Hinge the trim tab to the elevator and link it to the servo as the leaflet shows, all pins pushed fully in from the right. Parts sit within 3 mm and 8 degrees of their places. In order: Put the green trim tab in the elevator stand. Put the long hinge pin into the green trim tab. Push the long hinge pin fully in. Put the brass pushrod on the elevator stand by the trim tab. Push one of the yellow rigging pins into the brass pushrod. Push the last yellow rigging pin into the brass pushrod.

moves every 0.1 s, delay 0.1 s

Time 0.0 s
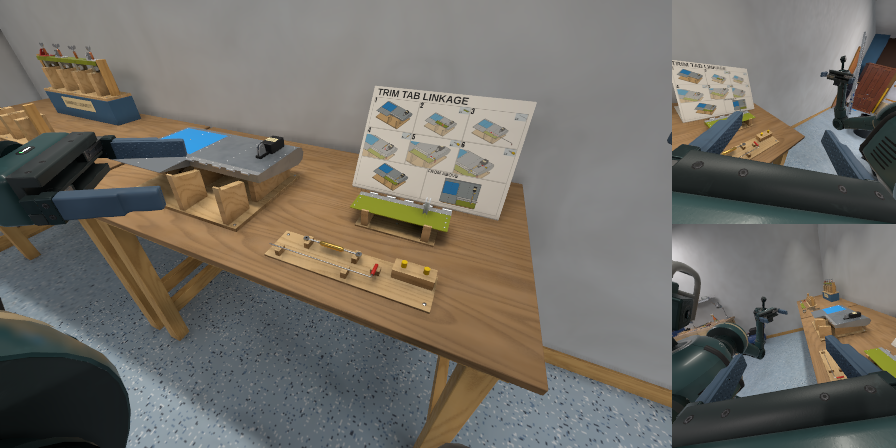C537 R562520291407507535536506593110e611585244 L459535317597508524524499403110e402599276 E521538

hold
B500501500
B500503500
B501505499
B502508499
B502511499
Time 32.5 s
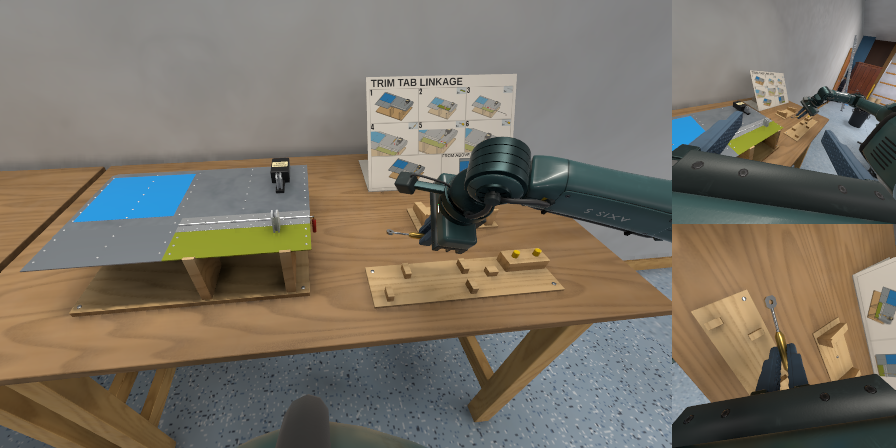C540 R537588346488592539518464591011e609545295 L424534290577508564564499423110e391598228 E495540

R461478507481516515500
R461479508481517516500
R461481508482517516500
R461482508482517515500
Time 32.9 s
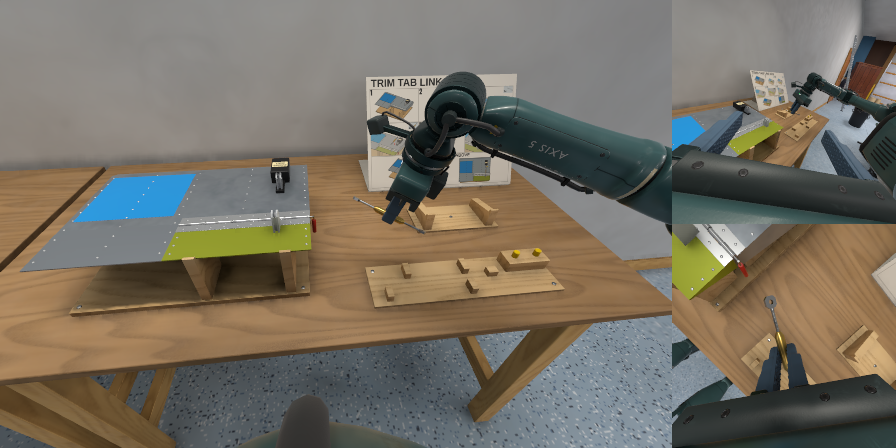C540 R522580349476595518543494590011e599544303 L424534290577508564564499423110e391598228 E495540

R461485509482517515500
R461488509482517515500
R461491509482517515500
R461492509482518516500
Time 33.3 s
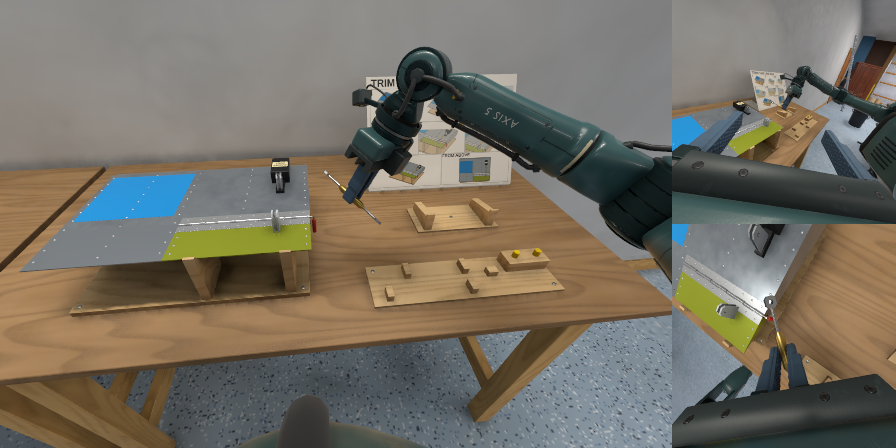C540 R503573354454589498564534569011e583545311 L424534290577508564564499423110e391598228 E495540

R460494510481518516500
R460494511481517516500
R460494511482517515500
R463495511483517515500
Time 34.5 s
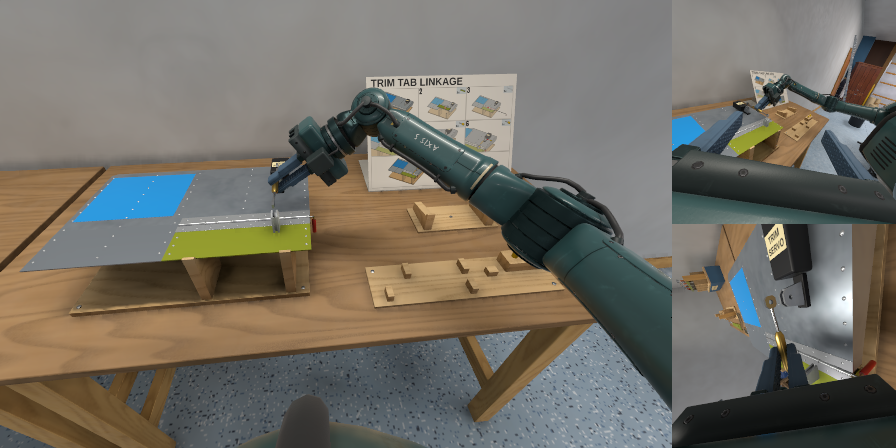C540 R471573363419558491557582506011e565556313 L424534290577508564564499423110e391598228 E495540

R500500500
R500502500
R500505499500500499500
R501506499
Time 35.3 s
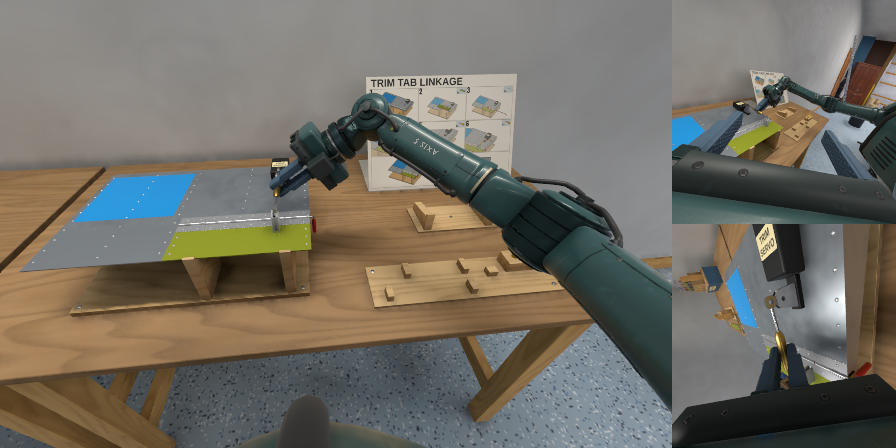C540 R471575362419558491558581505011e565557313 L423534290577508564564499423110e391598228 E495540

R499505500
R500507500
R501505500
R501505500
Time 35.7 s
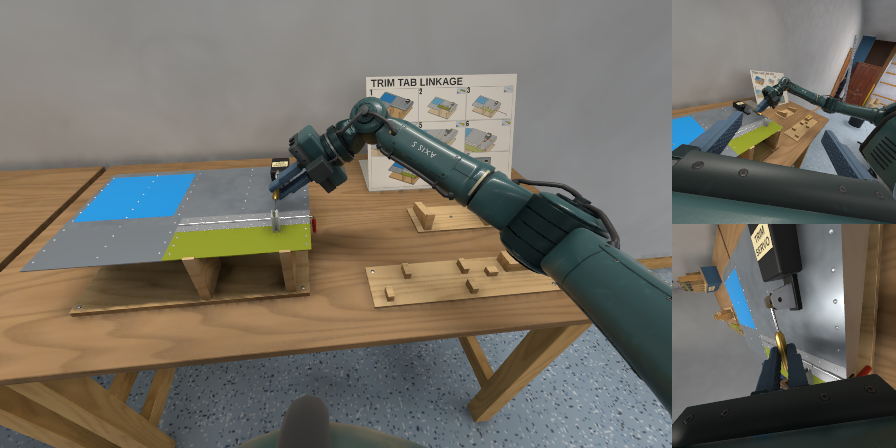C540 R471577362419558491558581505011e565558313 L424534290577508564564499423110e391598228 E495540

R500505500
R500504500
hold
hold
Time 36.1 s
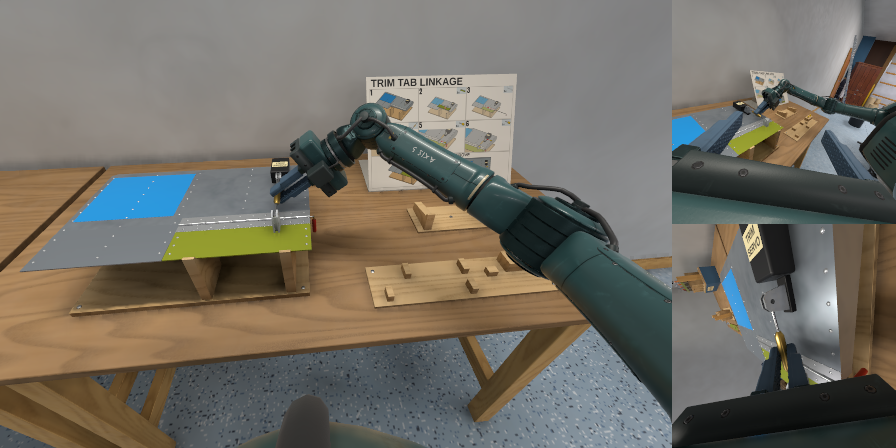C540 R471579362419558491558581506011e566559313 L423534290577508564564499423110e391599228 E495540

R500500500500500500510
R500500500500500500509
hold
hold
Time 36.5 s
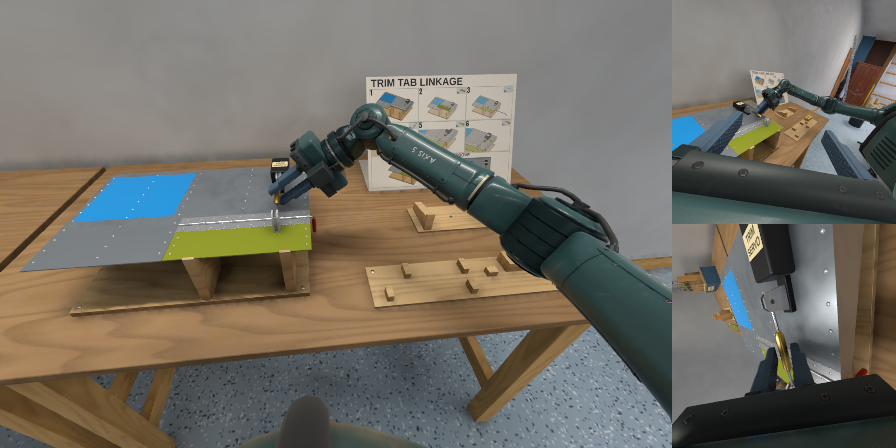C540 R471579362419558491558581506020e566559313 L424534290577508564564499423110e391598228 E495540

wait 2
R507495501
R516490501500500499506
R528487501501501498500
R538489498502501495500
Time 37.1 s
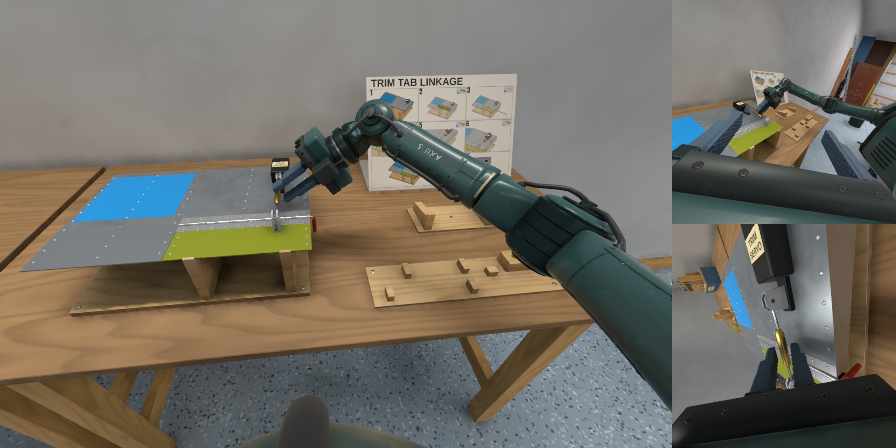C540 R476577363420559491559581506025e571557312 L423534290577508564564499423110e391598228 E495540

R549495495505502491500
R556502491507503488500
R559506489507503487500
R560506489507502486500
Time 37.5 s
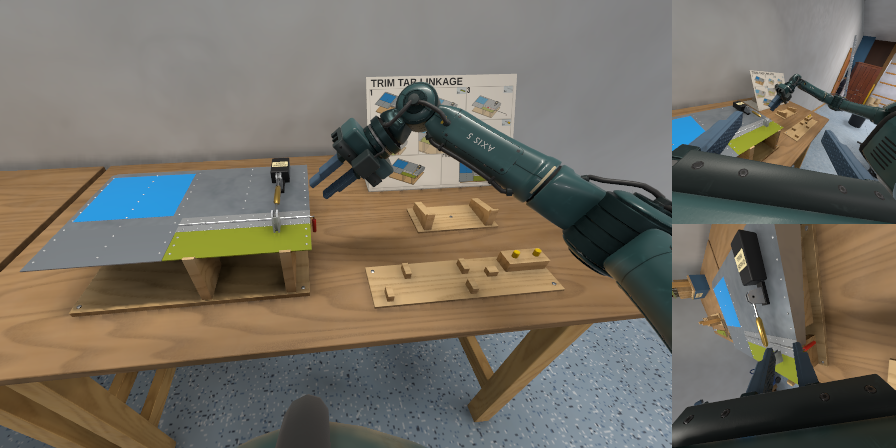C540 R495575360427569499568572509026e585554309 L423534290577508564564499423110e391598228 E495540

R561506489508502485500
R561506489508503485500
R561508489508503486500
R561510490508503486500
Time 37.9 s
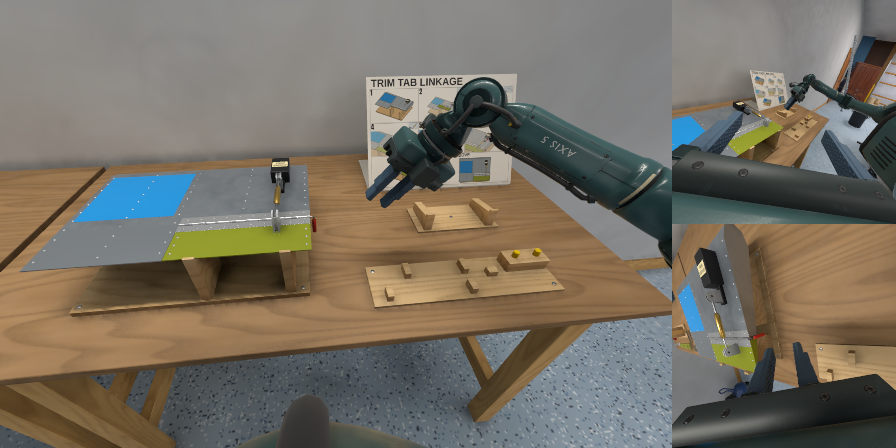C540 R525578355446583512584552514026e608550295 L423534290577508564564499423110e391599228 E495540

R560512490507503486500
R560514490507503486500
R559516490507503486500
R559516490507503486500
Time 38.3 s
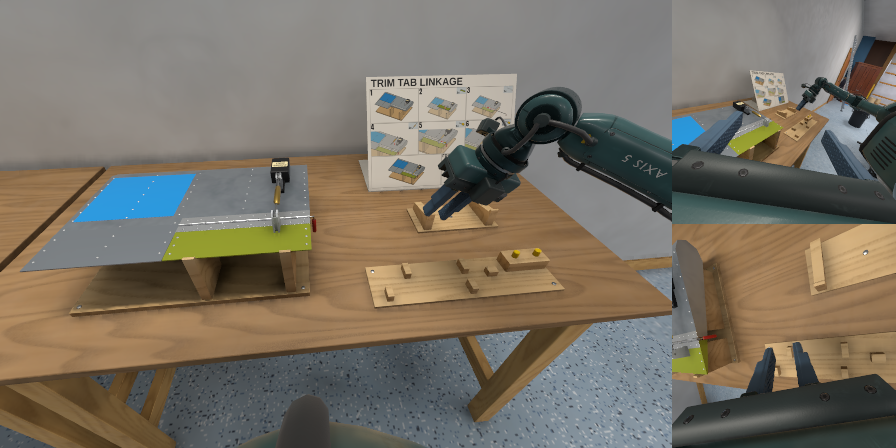C540 R552583350465591524594532515026e621548280 L423534290577508564564499423110e391599228 E495540

R559516490507503487500
R558516490507503487500
R554515491507502487500
R546512492506502489500
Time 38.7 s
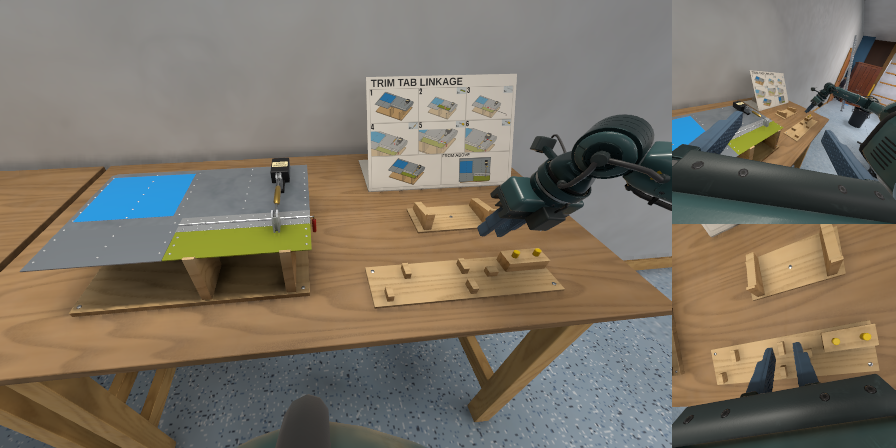C540 R578590345485592536599511513026e630545263 L423534290577508564564499423110e391598228 E495540

R534509494504502492500
R522506496503501495500
R511503498
hold
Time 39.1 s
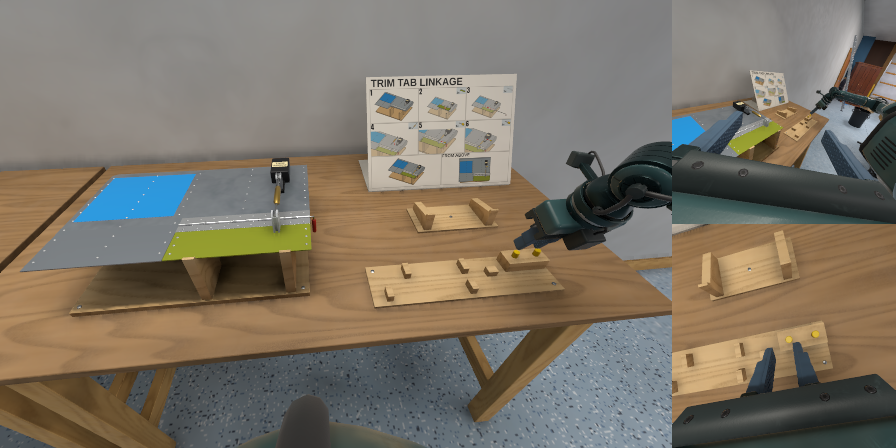C540 R590593343495591541599500512026e632543256 L423534290577508564564499423110e391598228 E495540

hold
hold
hold
R499508504500501500500
R499515507500501499500
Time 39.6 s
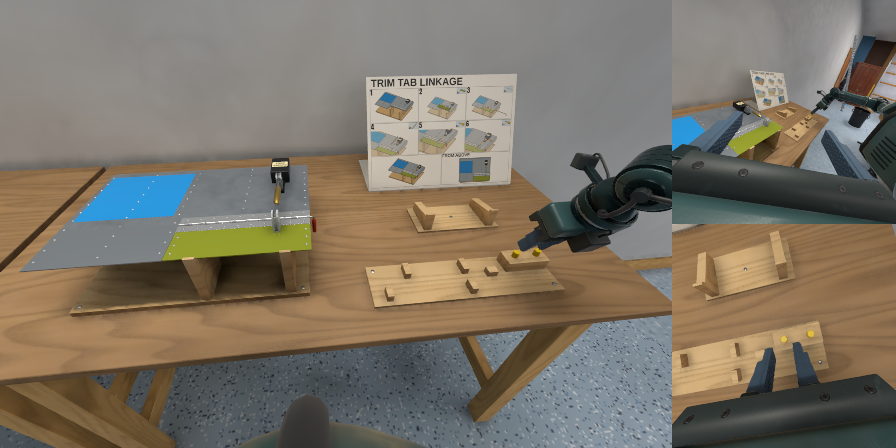C540 R591594343496591542599500511026e632544256 L424534290577508564564499423110e391598228 E495540

R500518507
R500516507
R499515507
R499513506
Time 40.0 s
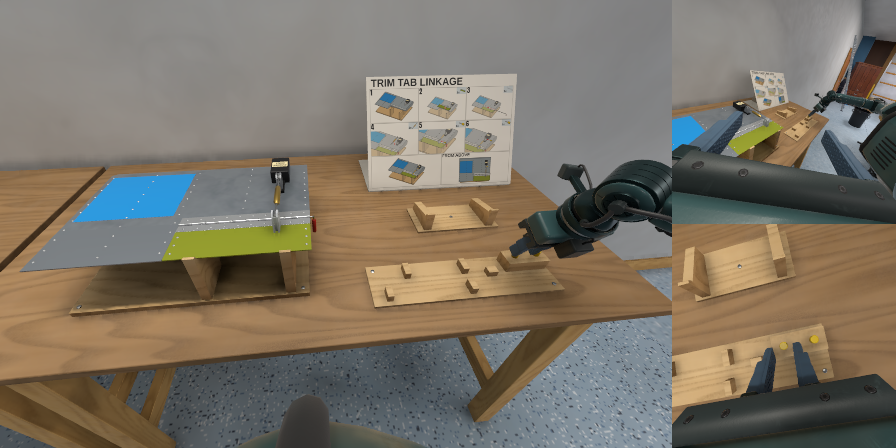C540 R591601346497591541599499511026e631546260 L424534290577508564564499423110e391598228 E495540

R500507503
hold
R500500500
R500500500500500500474
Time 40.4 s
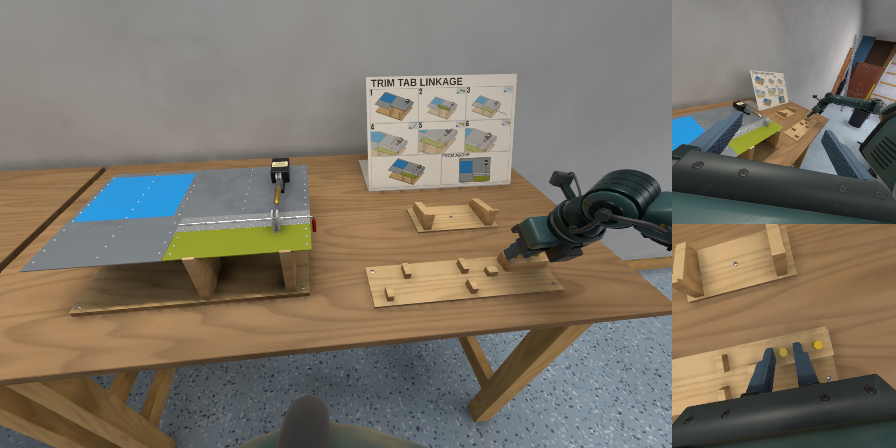C540 R591604347497591541599499511026e631546260 L424534290577508564564499423110e391598228 E495540

hold
hold
hold
hold
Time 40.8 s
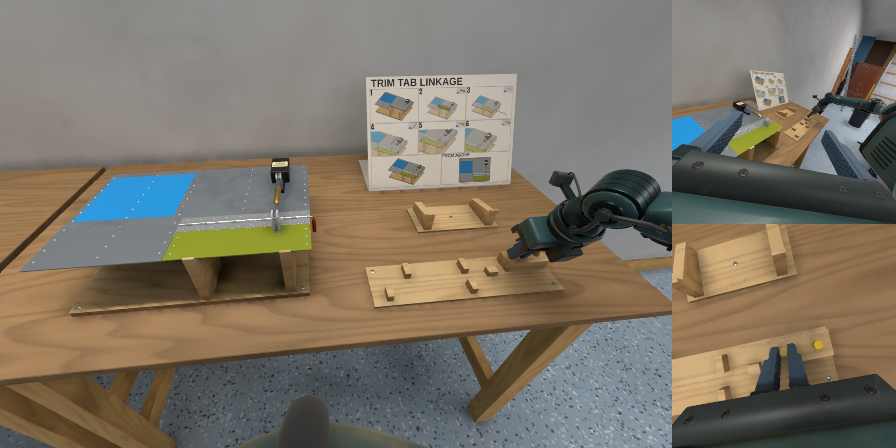C540 R591604347497591541599499511011e631546260 L424534290577508564564499423110e391598228 E495540

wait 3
R500491500
R499481500
R495474499499501502500e500494502
R487473499497502505500e498493508
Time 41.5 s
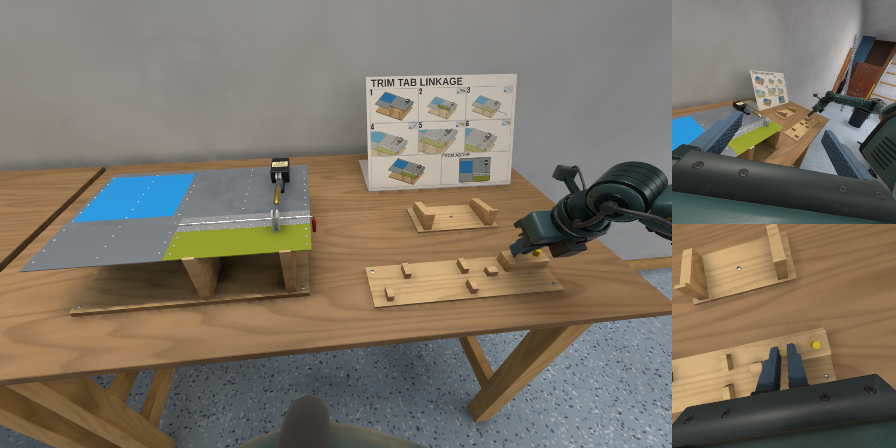C540 R590599347496591541599499510011e631545260 L424534290577508564564499423110e391598228 E495540

R470478499493505512500
R453485499489508519500
R445489499487510523500
R442488499487510524500
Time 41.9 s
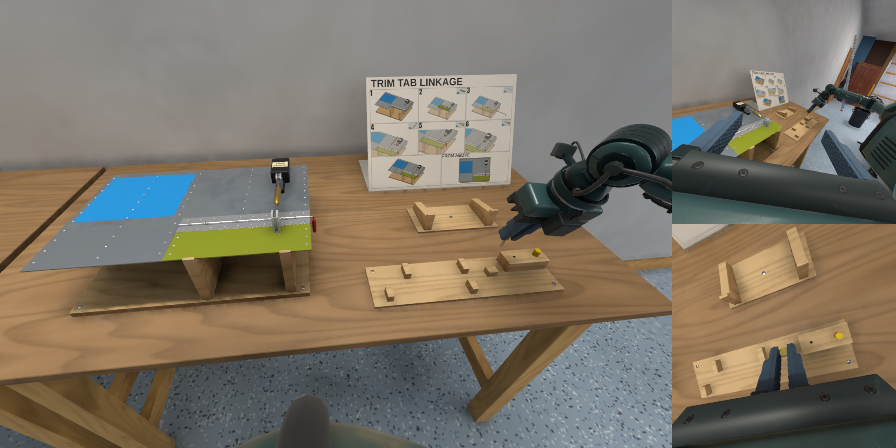C540 R575590347480593531598521500011e627546269 L424534290577508564564499423110e391599228 E495540

R442488499488510524500
R442488500488511524500
R443489500487511524500
R444490500487510524500
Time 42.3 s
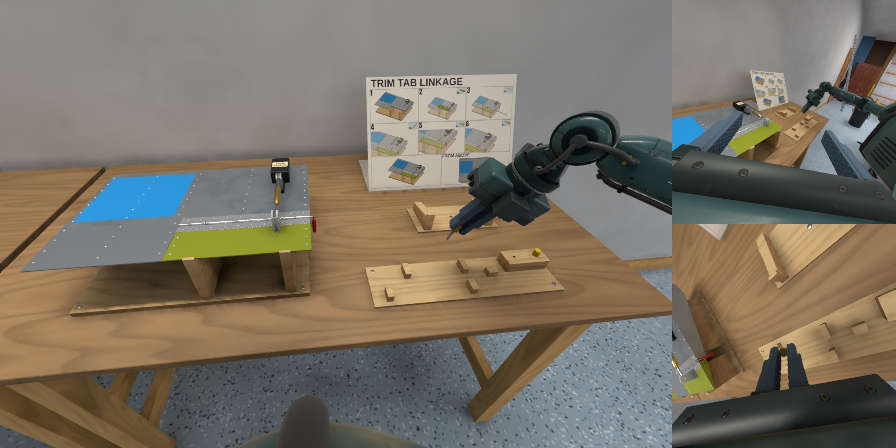C540 R549585347452585520582552477011e622549279 L424534290577508564564499423110e391599228 E495540

R443491500488510524500
R444492501488510524500e487511515
R443493501487510524500
R444494502487511524500
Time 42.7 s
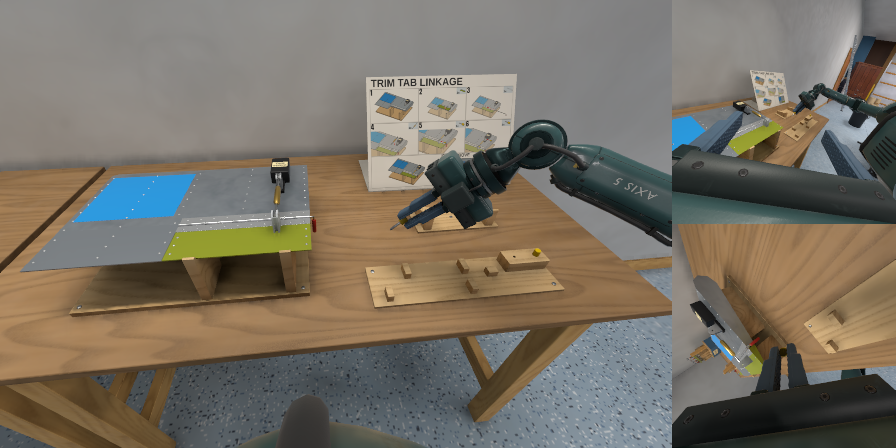C540 R524581347426566515554570454011e615555287 L424534290577508564564499423110e391598228 E495540

R445495502488511524500
R447495502489510523500
R454496502491509519500
R463497501493507514500
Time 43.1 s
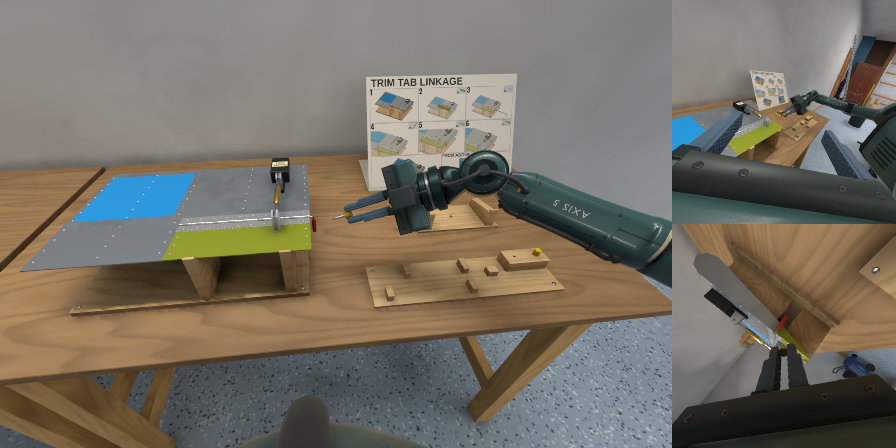C540 R503579348411543517523573436011e609562291 L423533290577508564564499423110e391598228 E495540

R471499499496504509500
R477501499498502504500
R481501499
R484501499
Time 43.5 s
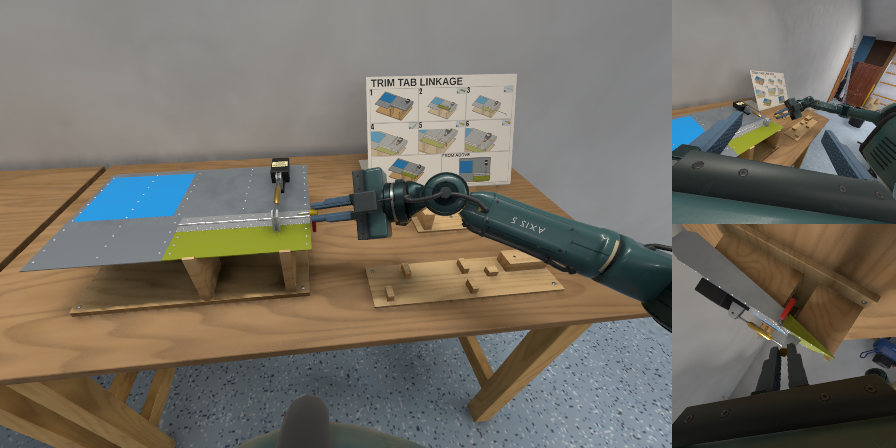C540 R489578348407531521508570429011e602566295 L424533290577508564564499423110e391598228 E495540

R490501499
hold
hold
hold
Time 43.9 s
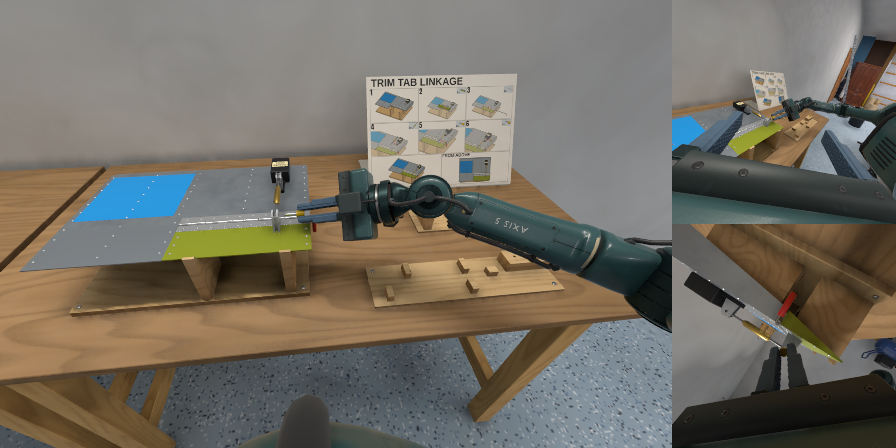C540 R485578348407531521508570429011e599566298 L424533290577508564564499423110e391598228 E495540

R499500499
R497500499501499500500
R495500499
R495500499
R495500499
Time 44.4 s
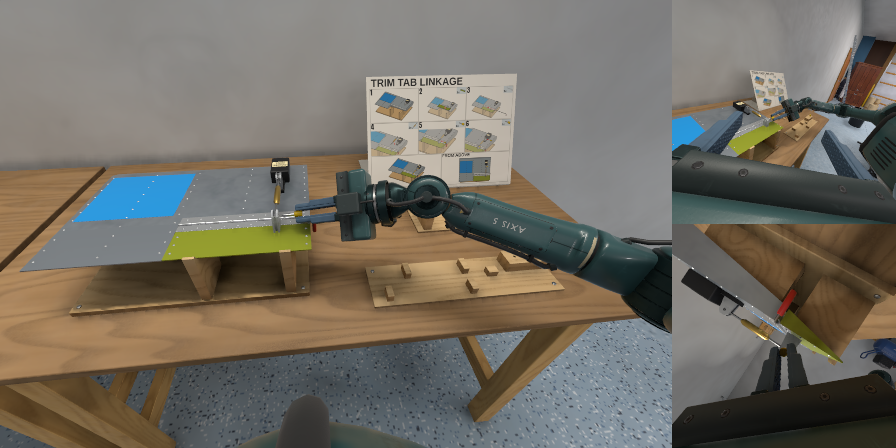C540 R483578347407531520508571430011e599566298 L423533290577508564564499423110e391598228 E495540

R495500499
R495500500
R494500500
R494501499
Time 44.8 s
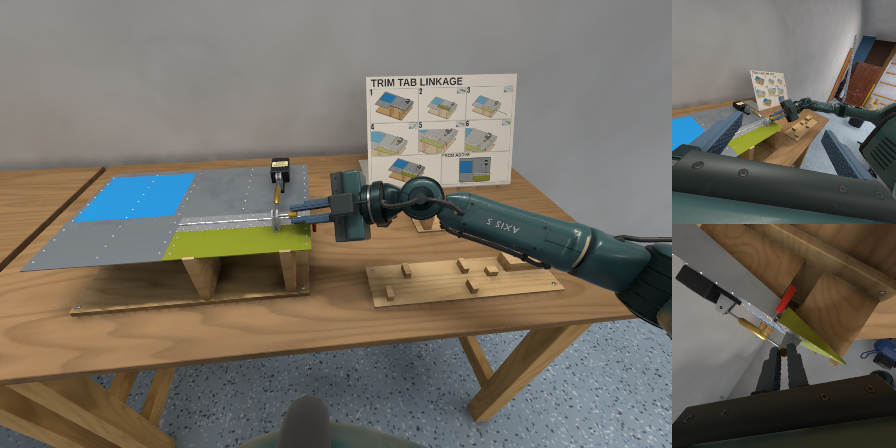C540 R481578347407531520508571430011e597566299 L424533290577508564564499423110e391598228 E495540

R495501499
R495501499
R494501499
R494501499
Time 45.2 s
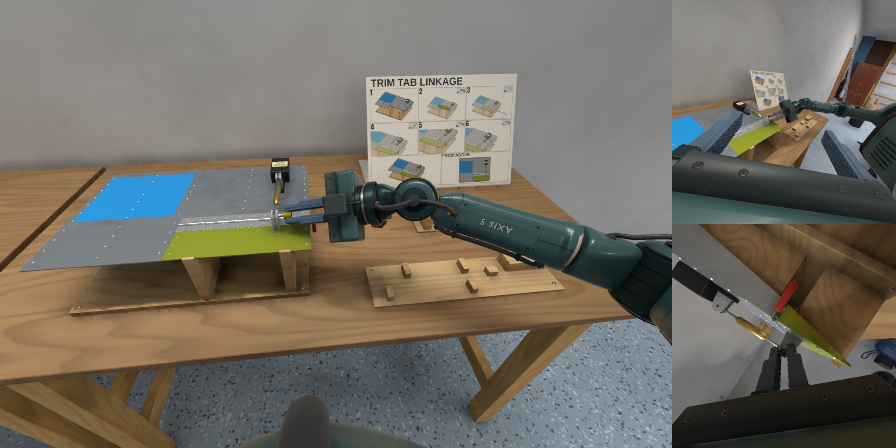C540 R478578347407530521508571430011e595565300 L423533290577508564564499423110e391598228 E495540

R495501499
R496501499
hold
hold
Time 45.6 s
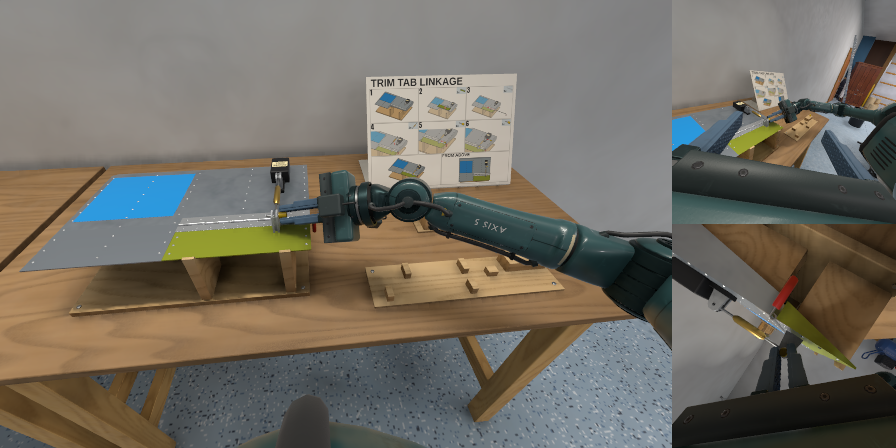C540 R477578347407530521508571430011e594565301 L423534290577508564564499423110e391598228 E495540

hold
R499501500500499500510
R499501500500499500509
R500499500500500500500
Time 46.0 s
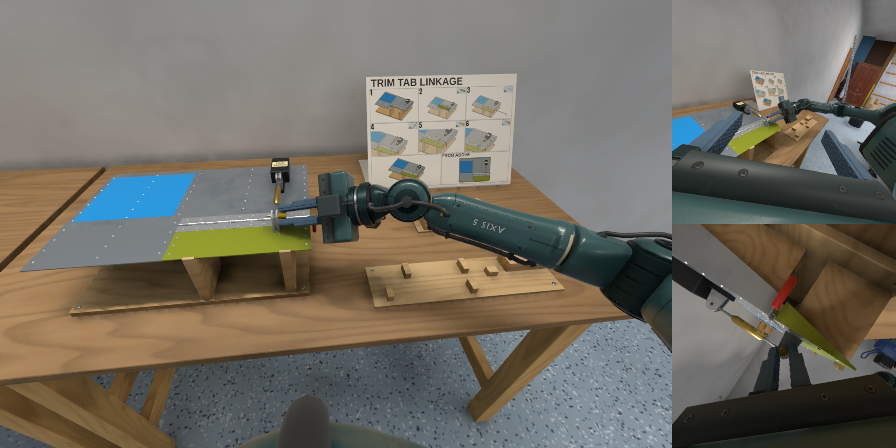C540 R476579347407531520508571430019e594565301 L423534290577508564564499423110e391598228 E495540

hold
hold
hold
R508499501
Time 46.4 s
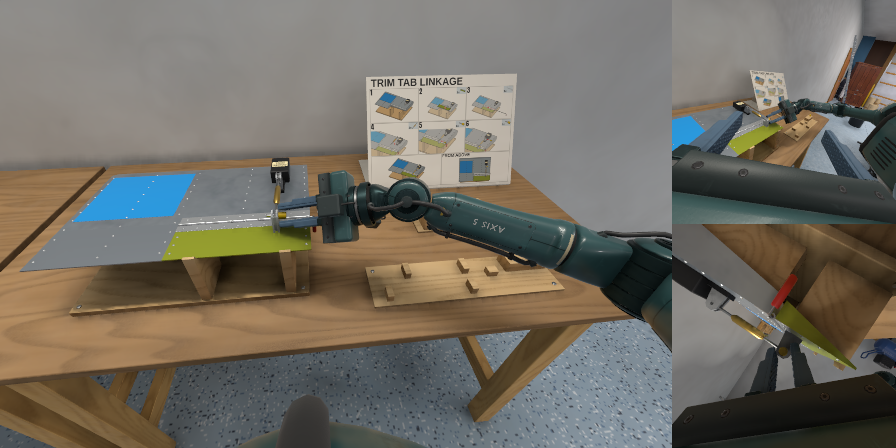C540 R476578347407531520508571430020e594565301 L424533290577508564564499423110e391598228 E495540

R519497502500500499506
R533498501503498495500
R543500500506495490500
R553502498508493484500
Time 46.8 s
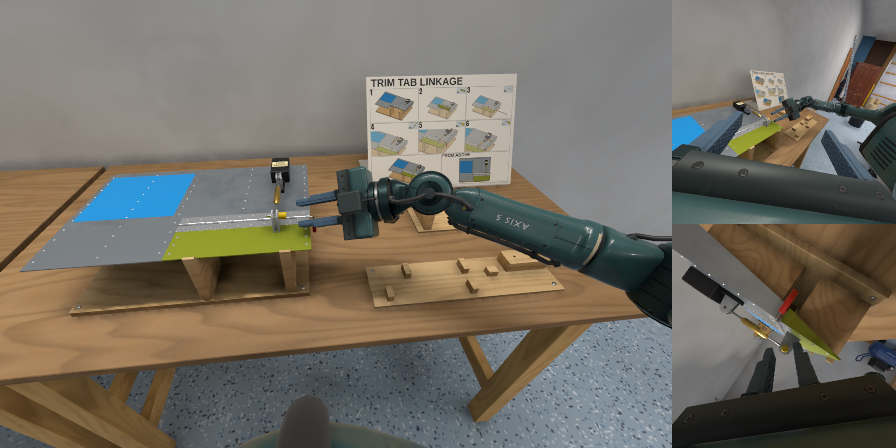C540 R490578347409537519516573433026e602563296 L423533290577508564564499423110e391598228 E495540

R559503497510491480500
R560503497512490479500
R562505497512490478500
R563505497512491478500
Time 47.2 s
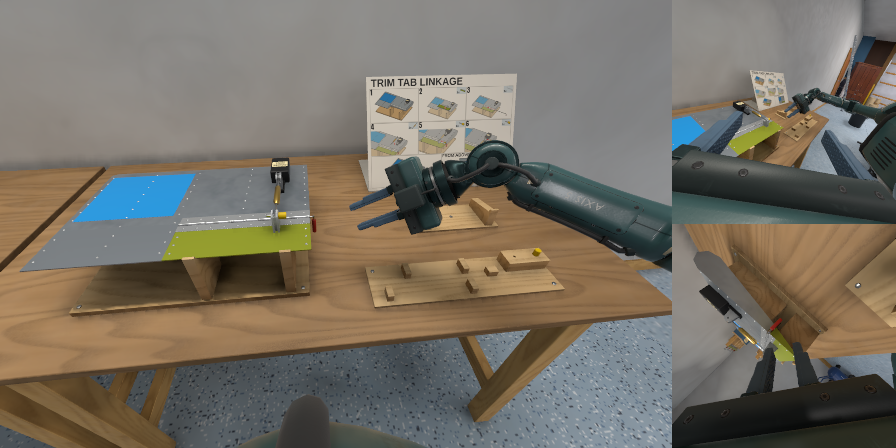C540 R516580345422561515547573450026e614555288 L423534290577508564564499423110e391598228 E495540

R563505498512491478500
R563507498511490477500
R563508499511490477500
R564510499512490478500
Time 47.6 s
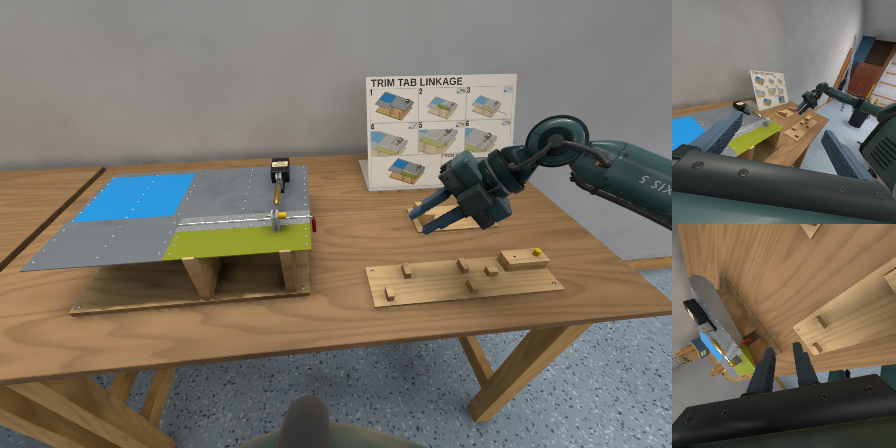C540 R540582344440578517572562468026e621550280 L423534290577508564564499423110e391598228 E495540

R563512499512491478500
R563513500511491478500
R563514500511491478500
R562514500511491479500
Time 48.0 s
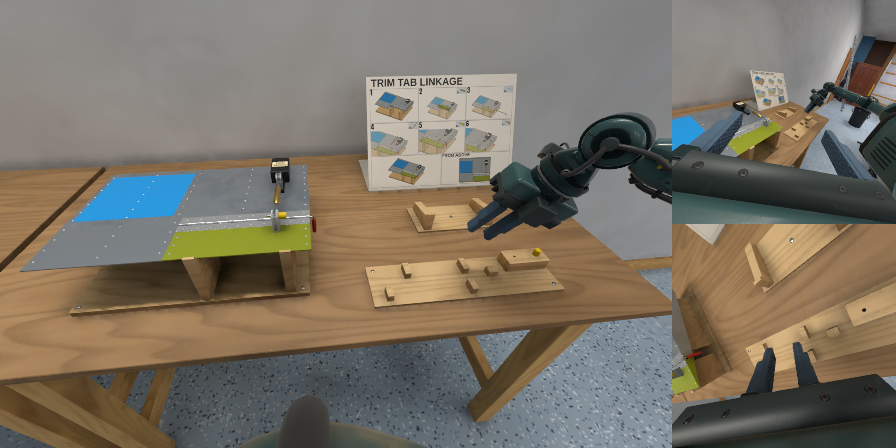C540 R568587344465590525592538489026e627546269 L423534290577508564564499423110e391598228 E495540

R561512500511491479500
R555511500510493481500
R548509500509494483500
R536507500507495487500
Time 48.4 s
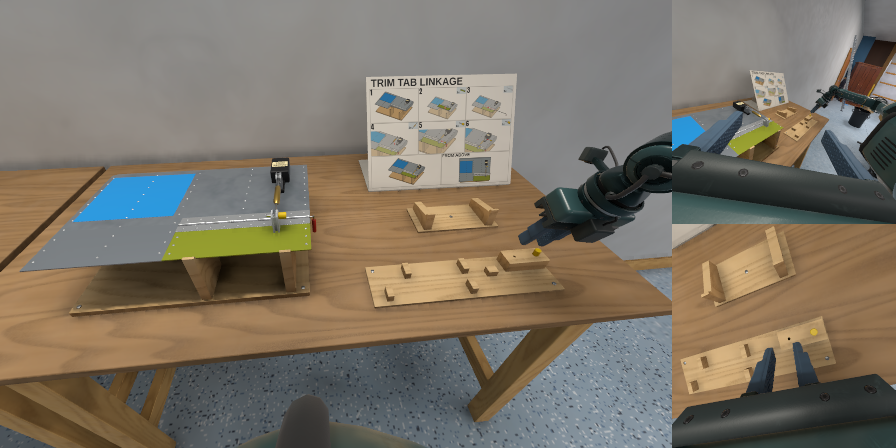C540 R596592344491592538600507507026e632543255 L423533290577508564564499423110e391598228 E495540

R523504500504496492500
R511502500502498496500
hold
hold
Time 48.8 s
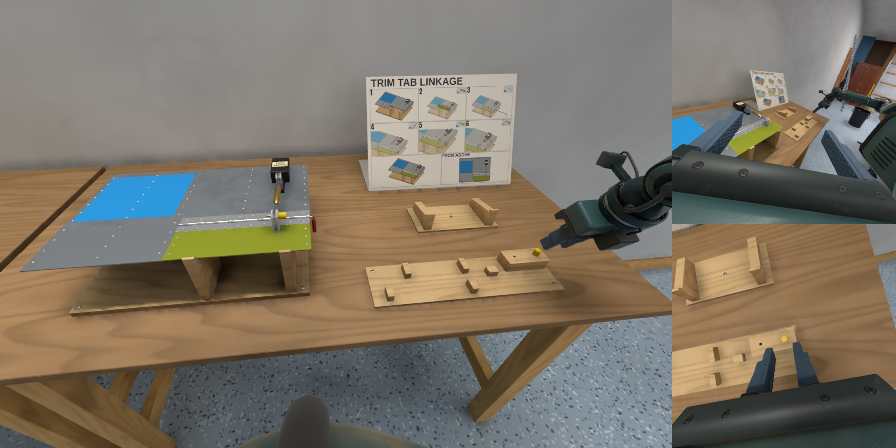C540 R602593344497591541599499511026e633542252 L423533290577508564564499423110e391598228 E495540

hold
R499508504
R499515507
R500518508
R500517508
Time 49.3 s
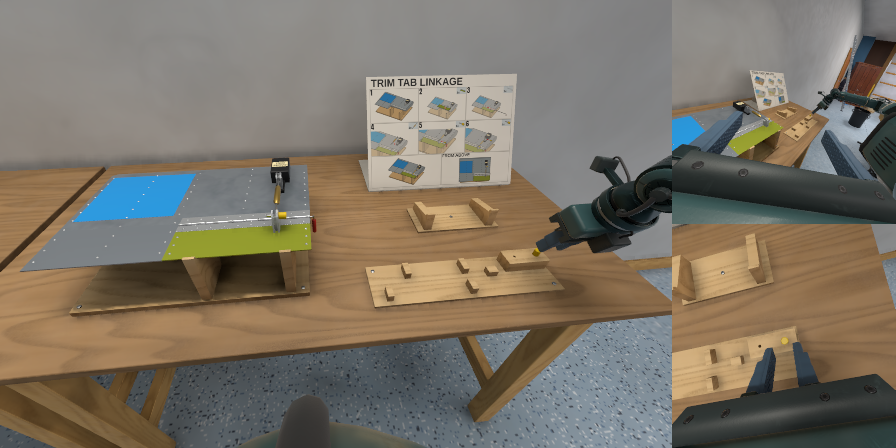C540 R602598346497591541599499511026e632543254 L423534290577508564564499423110e391598228 E495540

R499515507
R500512505
R500507503
hold
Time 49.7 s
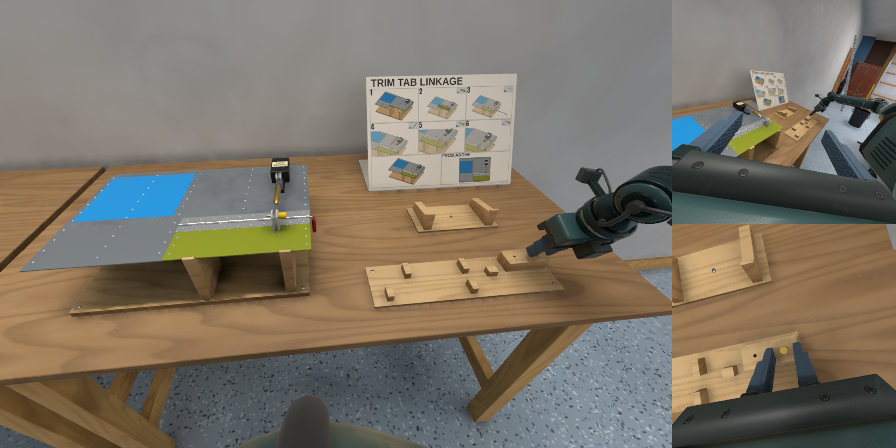C540 R602604348497591541599499511026e632545257 L423533290577508564564499423110e391598228 E495540

R500500500
R500500500500500500475
hold
hold
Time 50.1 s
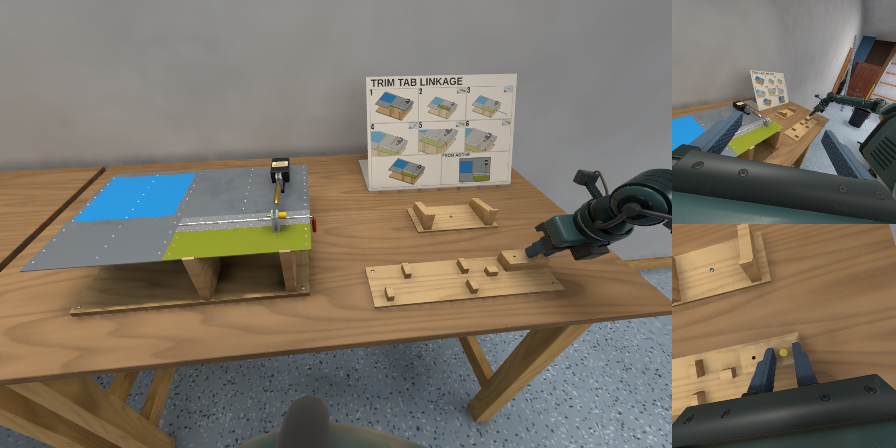C540 R602604348497591541599499511015e632545257 L424533290577508564564499423110e391598228 E495540

hold
hold
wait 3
R500491500
R499482500
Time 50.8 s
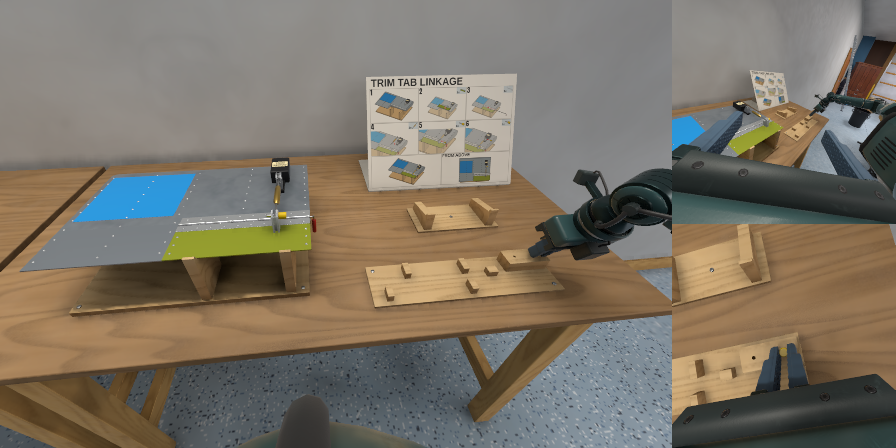C540 R602604348497591541599499511011e632545257 L424533290577508564564499423110e391598228 E495540

R496475500499501502500
R489473502498502504500e499496506
R473478507495504510500e496499517
R456486511492506516500e490505530
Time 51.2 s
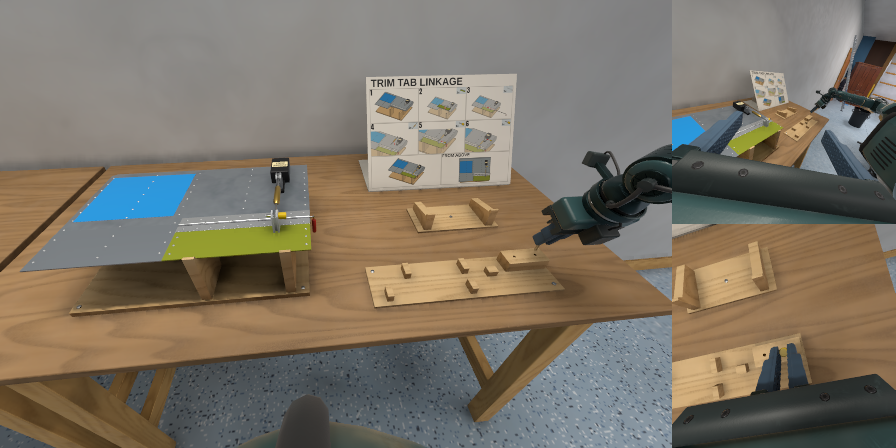C540 R598593349493592540600504508011e631544260 L424534290577508564564499423110e391599228 E495540

R446490514490507519500e487506535
R440489516490508522500
R440488516490508522500
R439488516489508522500
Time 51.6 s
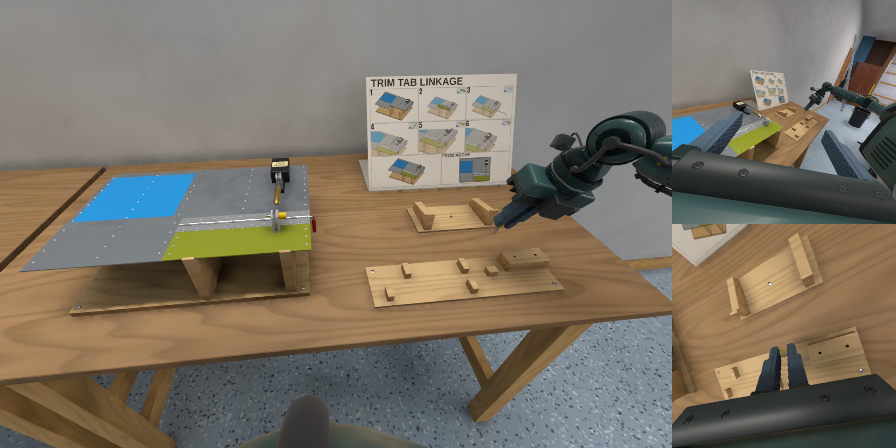C540 R574588356469591528594534494011e624546276 L424534290577508564564499423110e391598228 E495540

R439489516489508522500
R439489516490508523500
R439490517490509523500
R439492517490509522500
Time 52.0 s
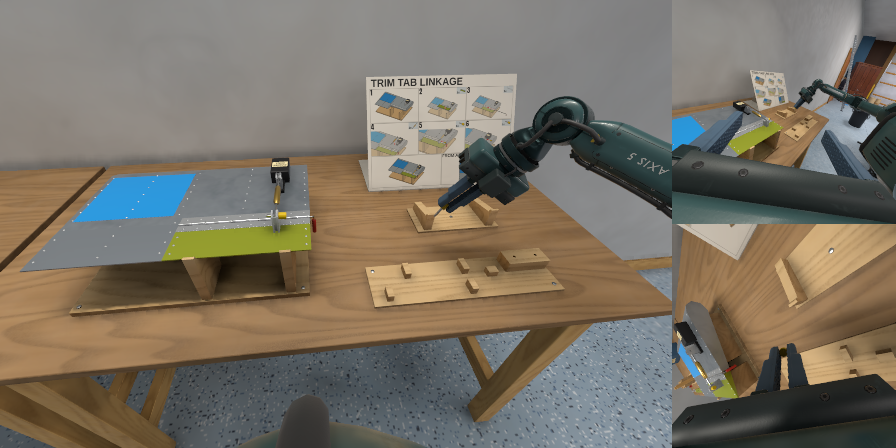C540 R547583363443580519576560475011e614551289 L424534290577508564564499423110e391598228 E495540

R439493517490508523500
R439494518490508523500
R441494518489509522500
R440494518489509523500
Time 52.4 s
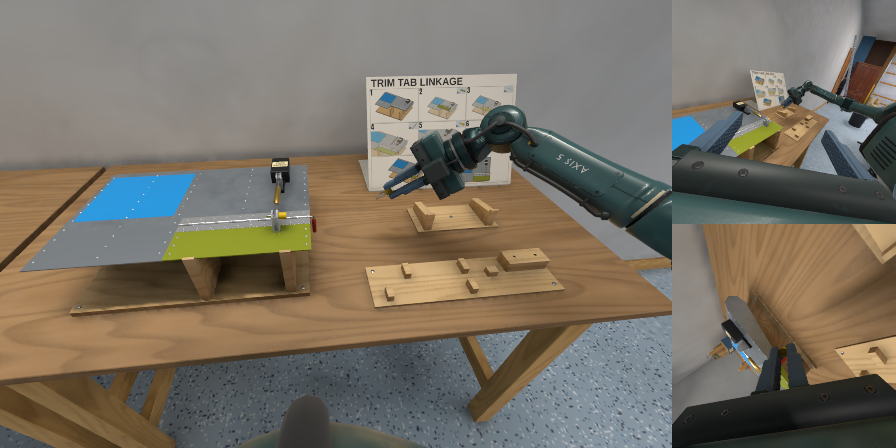C540 R520581371421559517548576455011e600558299 L424534290577508564564499423110e391598228 E495540

R443494518490509522500
R447496517491508520500
R457497513493507516500
R466498509495505511500
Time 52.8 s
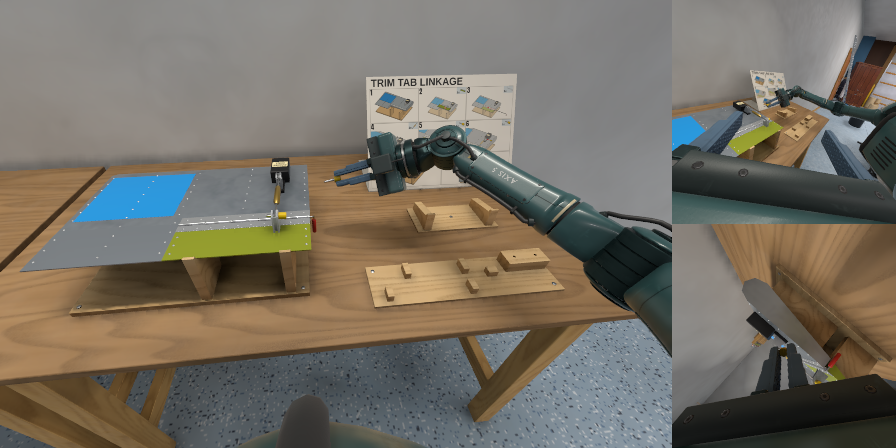C540 R496578378408535520517578439011e585566305 L424534290577508564564499423110e391598228 E495540

R474499505498503506500
R478500501499501503500
R481502499
R484502498
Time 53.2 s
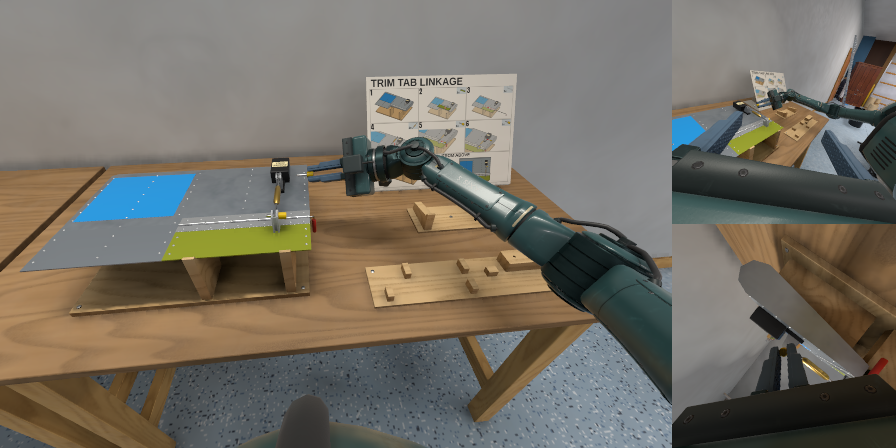C540 R484578380406528522507576436011e578568307 L424534290577508564564499423110e391598228 E495540

R491501499
hold
hold
hold
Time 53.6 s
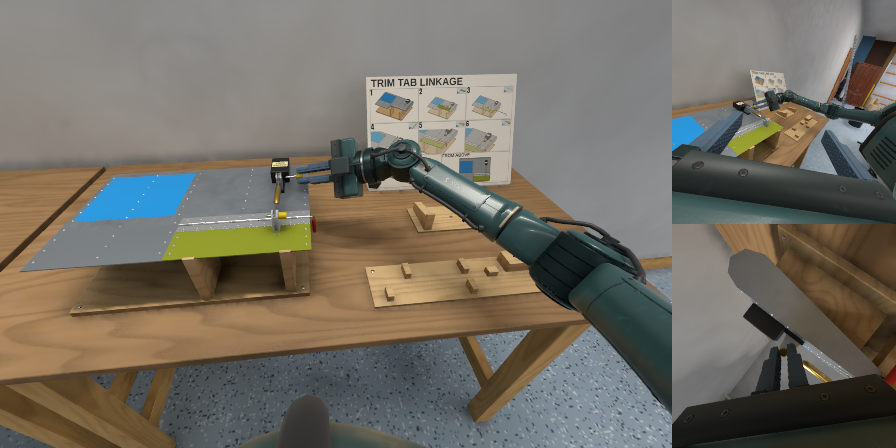C540 R481579380407528522507576436011e577568308 L424534290577508564564499423110e391598228 E495540

R498500500501501500500
R496501501
R495501501
R495501500500500499500
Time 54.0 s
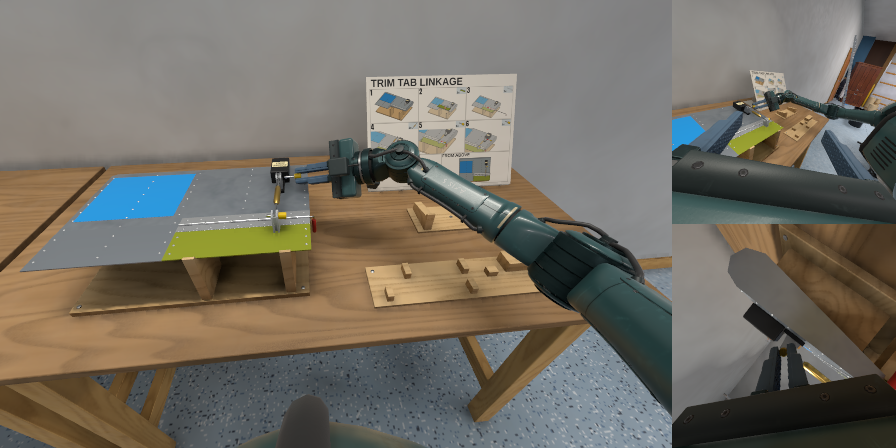C540 R480579380407528523507577436011e576568308 L424534290577508564564499423110e391598228 E495540

R495500500
R495500499
R495500499
R494500499
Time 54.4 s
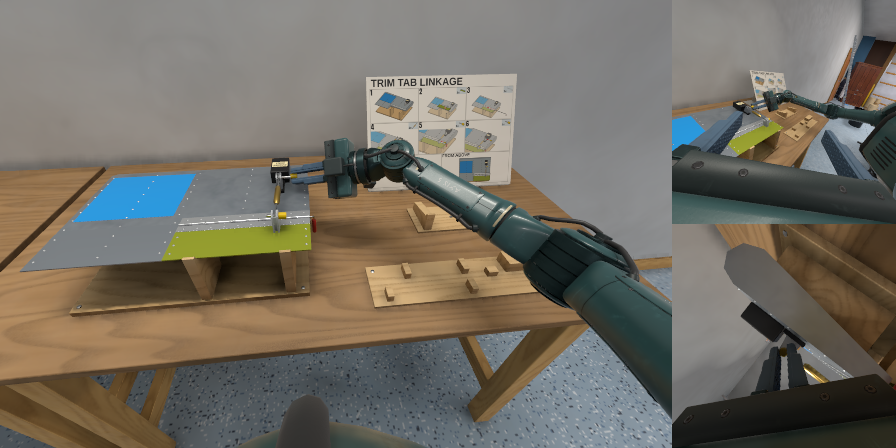C540 R478579380407528523508577436011e575568308 L424534290577508564564499423110e391598228 E495540

R494500500
R495500500
R496500500
R495501500
